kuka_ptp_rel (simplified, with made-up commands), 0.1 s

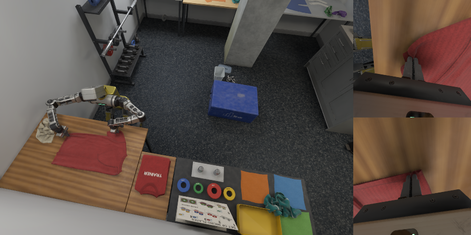R joints 103 58 -100 98 -82 91 -50, 454 -294 835, 0 1 -100, -100 0 0, 3. L joints 108 60 -100 131 -79 88 -20, 325 203 834, 0 -1 -100, 100 -1 0, 3. Torso joints 246. Base. Camera 880 902 2361, -48 -6 -87, -16 99 2

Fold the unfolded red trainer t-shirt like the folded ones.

R: PTP_REL {A1 -0.14, A2 -0.06, A3 -0.04, A4 -0.14, A5 -0.07, A6 -0.13, A7 -0.08}
R: GRIP(5.5)
L: GRIP(5.4)
